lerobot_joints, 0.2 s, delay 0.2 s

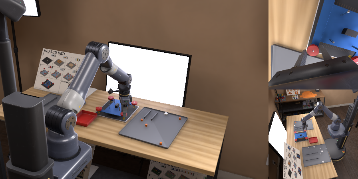R joints 10 53 74 0 54 -133, 575 -86 50, -1 0 -100, 84 54 0, 48. Torso joints 499. Base. Camera -966 -744 976, 85 33 -42, 37 -93 3
{"j1.pos": 9.6, "j2.pos": 52.8, "j3.pos": 73.9, "j4.pos": 0.2, "j5.pos": 53.7, "j6.pos": -132.5, "grip.pos": 43, "t1.pos": 499.0, "forward.pos": 0.0, "left.pos": 0.0, "turn_left.pos": 0.0}

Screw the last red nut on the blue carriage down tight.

{"j1.pos": 9.6, "j2.pos": 52.7, "j3.pos": 74.0, "j4.pos": 0.2, "j5.pos": 53.6, "j6.pos": -167.4, "grip.pos": 9, "t1.pos": 499.0, "forward.pos": 0.0, "left.pos": 0.1, "turn_left.pos": 0.0}
